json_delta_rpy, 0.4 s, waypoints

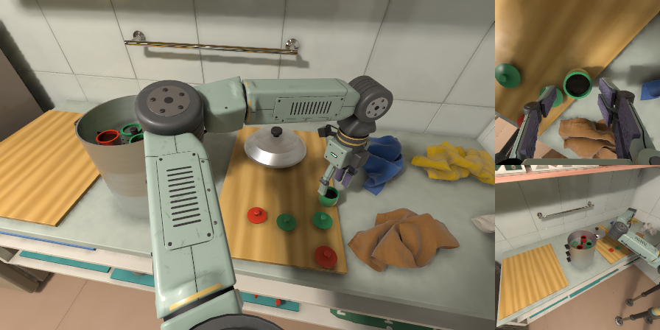R 626 -285 92, 0 1 -100, 43 -90 -1, 63. Base. Camera 238 -10 559, 72 -9 -69, -12 -99 0

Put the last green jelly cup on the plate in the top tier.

{"arm": {"position": {"x": 0.4, "y": 0.2, "z": -41.3}, "rotation": {"roll": -0.3, "pitch": -0.1, "yaw": 0.0}}, "base": {"forward": -0.1, "left": 0.0, "turn_left": 0.0}}
